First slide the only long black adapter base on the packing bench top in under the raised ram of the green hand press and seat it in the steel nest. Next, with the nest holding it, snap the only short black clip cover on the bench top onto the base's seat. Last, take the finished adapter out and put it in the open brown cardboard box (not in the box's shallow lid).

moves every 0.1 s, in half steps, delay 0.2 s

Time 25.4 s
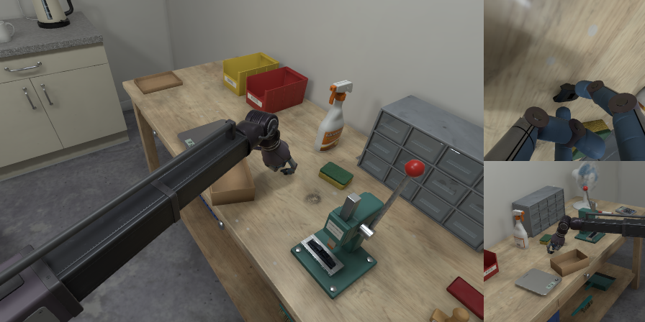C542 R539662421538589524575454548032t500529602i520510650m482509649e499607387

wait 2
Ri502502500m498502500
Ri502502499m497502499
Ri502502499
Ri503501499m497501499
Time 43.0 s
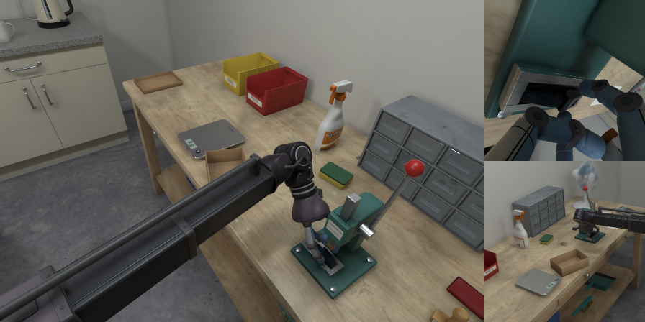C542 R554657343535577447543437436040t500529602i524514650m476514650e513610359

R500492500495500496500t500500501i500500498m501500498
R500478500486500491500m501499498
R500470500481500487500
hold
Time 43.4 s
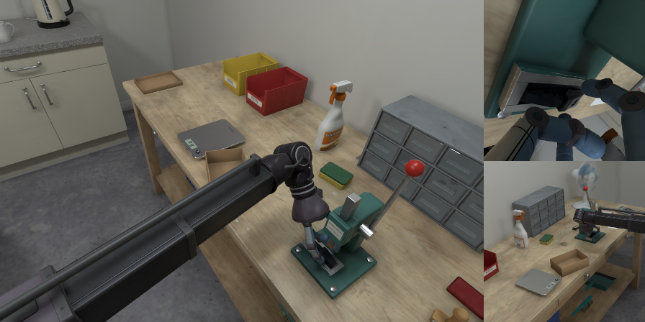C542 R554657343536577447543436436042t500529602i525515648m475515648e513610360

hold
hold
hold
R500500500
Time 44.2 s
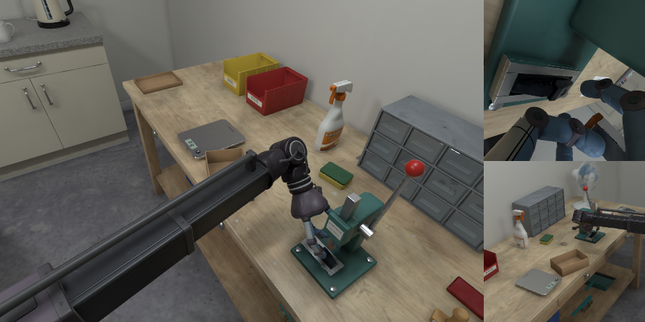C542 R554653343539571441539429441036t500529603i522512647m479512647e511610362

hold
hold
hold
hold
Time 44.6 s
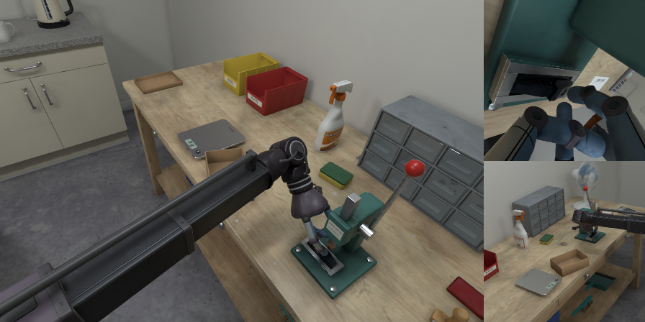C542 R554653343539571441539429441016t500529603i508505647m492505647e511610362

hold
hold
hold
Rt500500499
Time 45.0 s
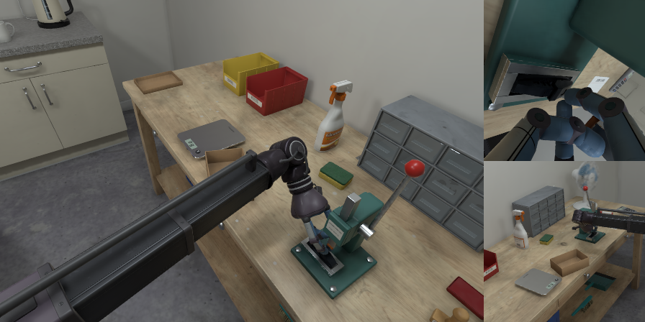C542 R554653343539571441539429441015t500529602i507504647m492504647e511610362

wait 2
R500506500504502501500t500498501
R500512500507502505500t500499500
R500518500511500506500
R500518500510500508500t500500498
R497520501512500508500i500498499
R497522503512500508500i500497499m500496499
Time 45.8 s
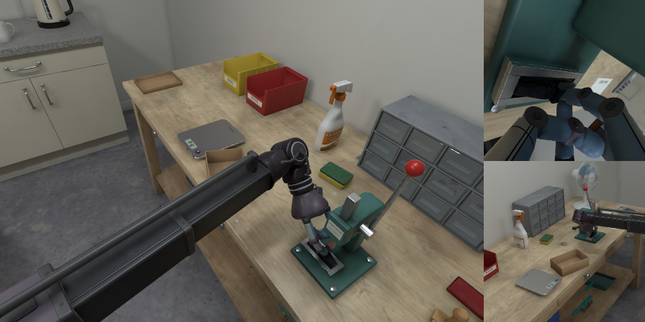C542 R554654343538573443540432439015t500528602i507507647m493506647e512609361

R497522503512500508500t500499499m499496499
R499522504510500508500t500499500
R501520503508500507500t500499500
Rt500500499
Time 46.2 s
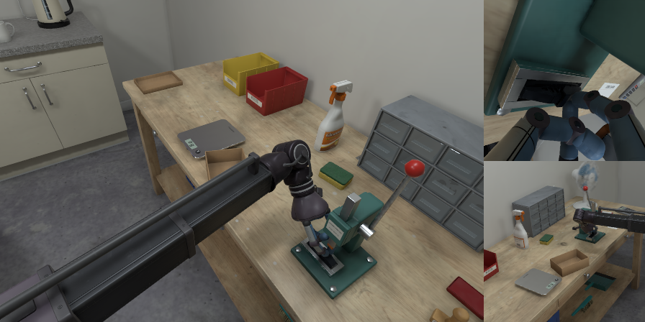C542 R553656344536577447542436436023t500527600i508516648m496512646e513609360

Rt500500498i499492499
Rm498493501
hold
hold
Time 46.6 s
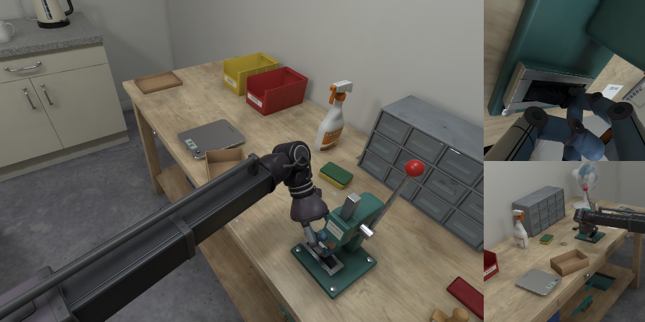C542 R553657344535578448542437435027t500527599i508519648m497516645e513610360

R507500498498500499500
R507490498493500495500
R508480496486500491500
R505474498484498490500t500500499
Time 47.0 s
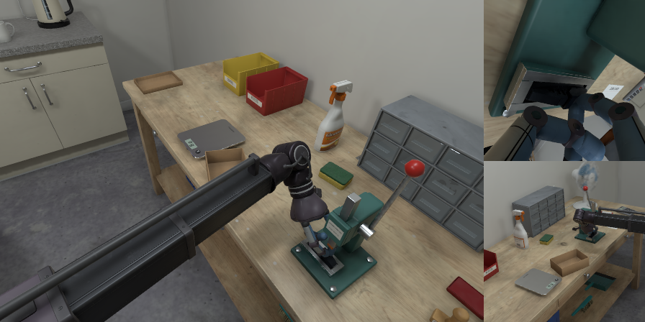C542 R553657344535577446542436436025t500527598i508518648m497515645e513610360

R501478496488498492500
R501486498t500500499
R500494500497500497500
hold
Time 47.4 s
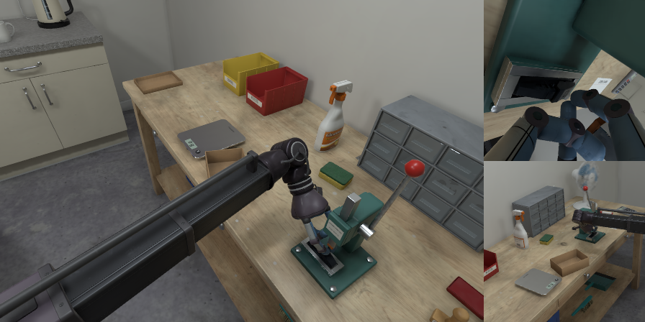C542 R554654343539571442539430441018t500527597i508511648m494509646e511610362

Rt500500501
Rt500501502
Rt500501502i505497500m495498500
hold
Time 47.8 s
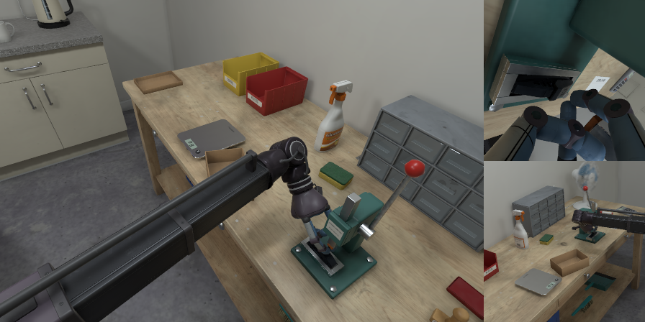C542 R554653343539571441539429441018t500527598i508511648m494508646e511610362

Rt500499500
Ri504500500m497500500
Rm497501500
Rt500500499i503501500
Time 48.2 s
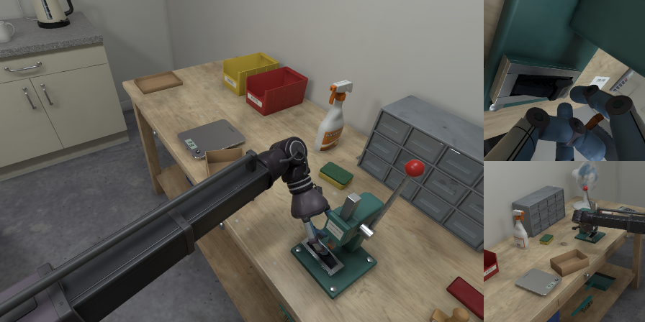C542 R554653343539571441539429441021t500527599i513508648m490506646e511610362

Ri503501500m497501500
Ri503501500m497501500
Ri503501500m497501500
Rt500500501i502502500m498502500
Ri502502500m498502500
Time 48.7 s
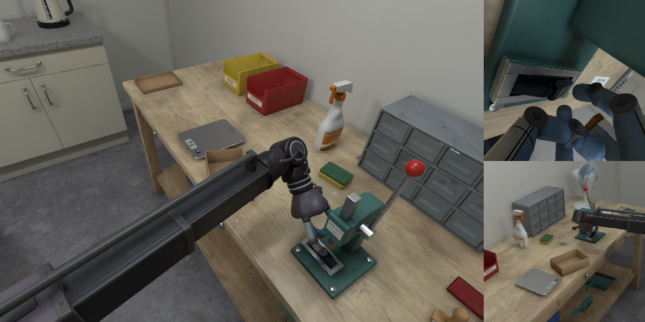C542 R554653343539571441539429441026t500527598i517510648m486508646e511610362

Rt500501502i502502500m498502500
Rt500501502i503501499m497501499
Rt500501503m497501500
Ri503501499m497502500
R498506499503500503500i503502500m496502501
R498512499507498505500i503502500m496502501
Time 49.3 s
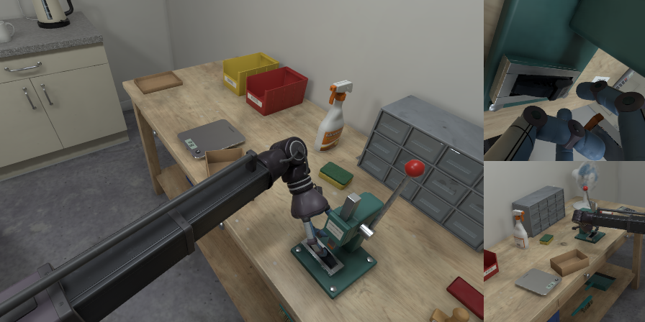C542 R554653343539571441539429441033t500528601i521512647m482510646e511610362

R497518501510498508500m496502500
R497522501512498508500t500500499m496502500
R499522502514498509500m497502500
R499520502512498508500t500500501
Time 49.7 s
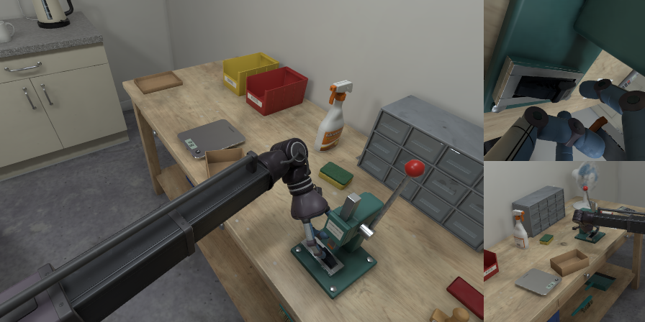C542 R554655343538574444541432439038t500528602i524514647m478512646e512610361

Rt500500501
hold
hold
hold
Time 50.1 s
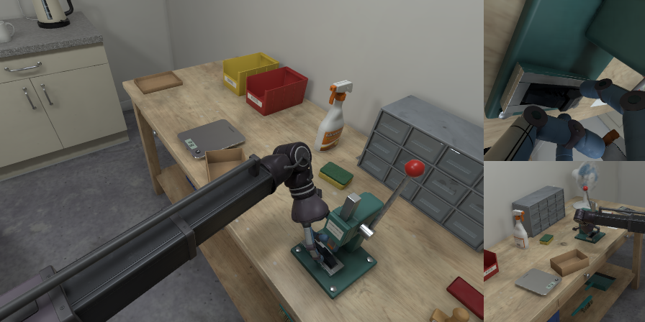C542 R553658344535578449544438435040t500528602i524514647m476514646e513610359

Rt500500499i497499501m503499501
hold
Rt500500501
Rt500500501i498498501m502498501
Ri498498501m502498501
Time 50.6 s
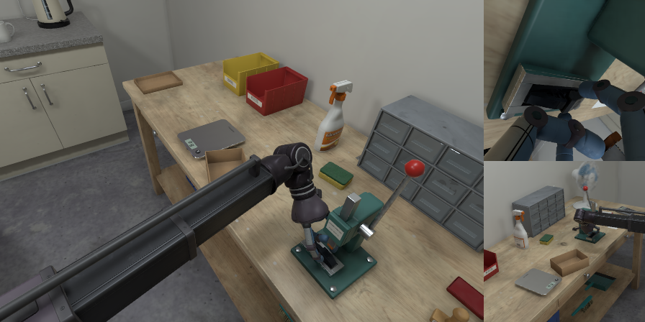C542 R553658344535579449545438435037t500528602i522513648m478513647e513610359

Ri498498501m502498501
Rt500500499i497499500m503499500
Ri497499501m503499501
Ri497499500m503499500
Rt500500501i497498500m502498500
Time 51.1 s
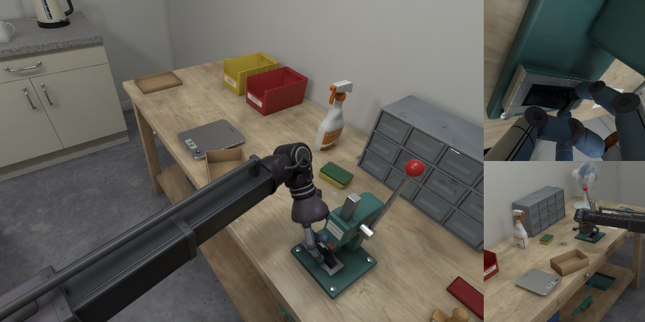C542 R553658344535579449545438435032t500528602i519511649m481511648e513610359

Rt500500501i497498500m502498500
Ri497498500m502498500
Rm503499500
Rt500500499i497498500m503499500
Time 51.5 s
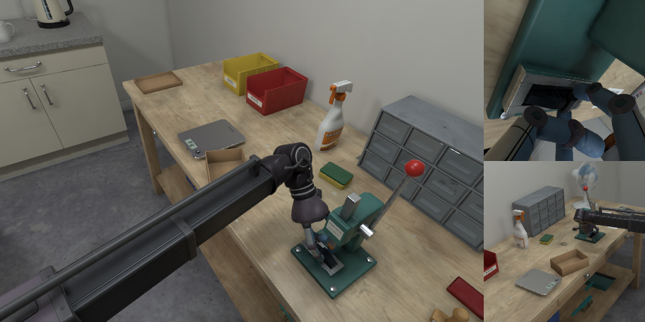C542 R553658344535579449545438435029t500528603i517510649m482510649e513610359

Ri496498499
R500494500497500497500m503500500
R500490500493500495500t500500501m504500500
R500486500490500492500
R500484500490500492500i497499499
R499484502490500492500
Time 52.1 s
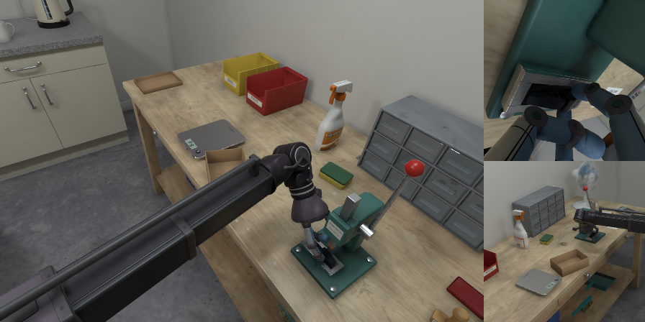C542 R553657344536577448544436436028t500528602i516509650m483510650e512610360

R500484500491500495500
hold
R500494500
hold
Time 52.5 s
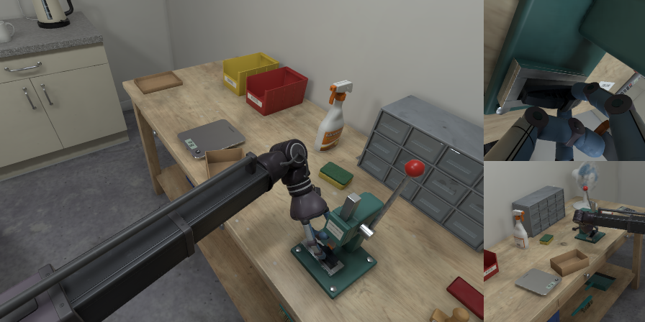C542 R553655344539573444541432440028t500528603i516508650m483510650e511610362

hold
hold
R488494515497500497500
R478490532493500495500
R461482554490500492500
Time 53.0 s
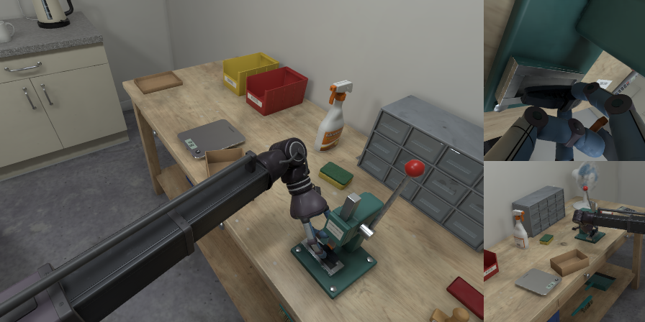C542 R553654344539572443541431440028t500528603i516508650m483510650e511610362

R452478568488500492500
R442472579484498490500
R432468588483498488500
R424468594483498488500
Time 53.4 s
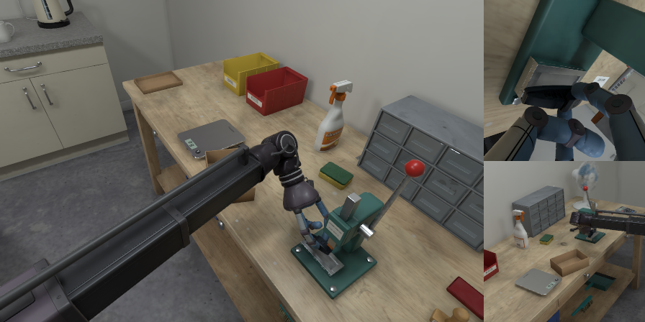C542 R548652352542568440539427444028t500528603i516508650m483510650e504610373

R419468594483496488500
R416468593485496488500
R416468593485494488500
R414472592486494491500
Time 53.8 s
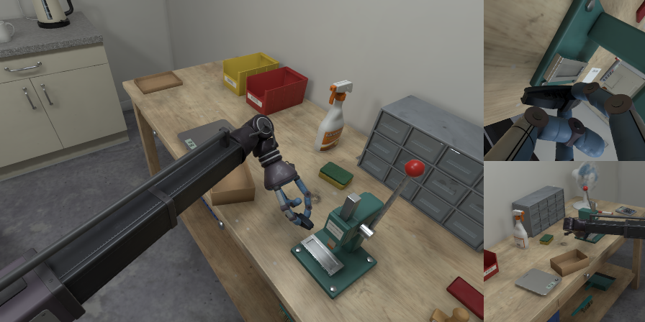C542 R537646366547560435535420451028t500528603i516508650m483510650e491610388

R411478594490494492500
R411484594493494495500
R411490594497494497500
R412498592
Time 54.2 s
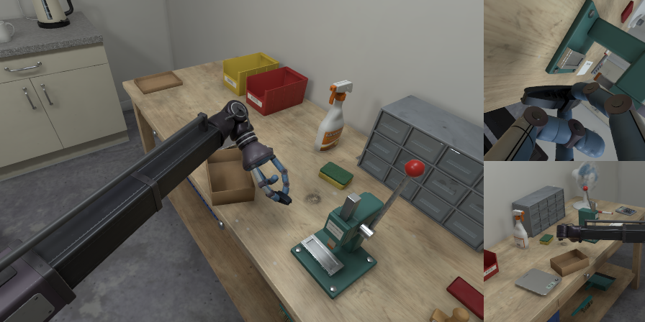C542 R524642380552553432532415458028t500528603i516508650m483510650e477610402

R412506592502494501500
R412514592507494505500
R414524590511494510500
R425544579519496518500
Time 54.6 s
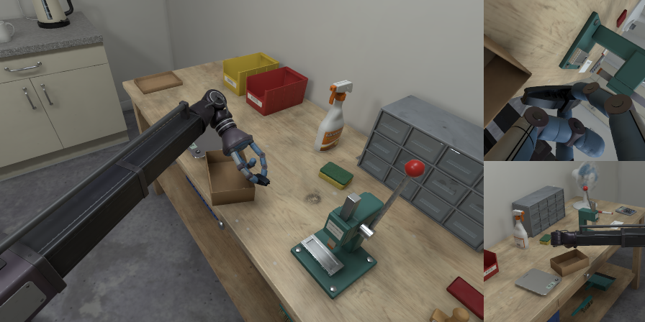C542 R510642395554552434532414460028t500528603i516508650m483510650e464610415

R438560567529496525500
R455572548534498529500
R469572533535498532500
R482564521534500529500
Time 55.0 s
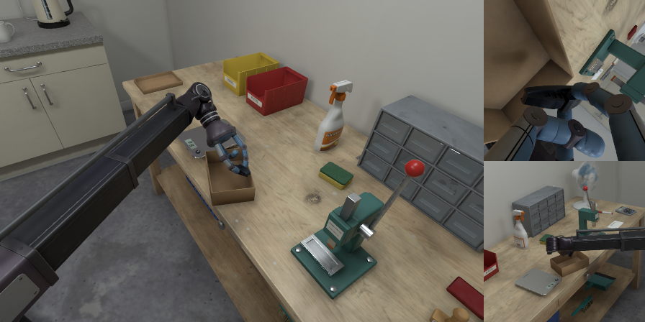C542 R498648408551563441541422452028t500528603i516508650m483510650e457610421

R488552515529500525500
R490540511524500521500
R493532508519500518500
R494526506516500514500
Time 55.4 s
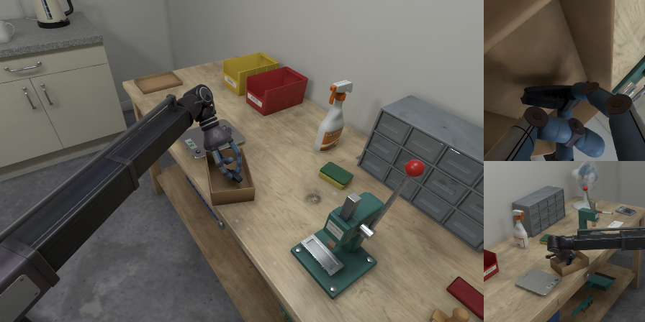C542 R495658412540579454552439440028t500528603i516508650m483510650e460610417

R496520505513500511500
hold
R499506502505500504500
hold
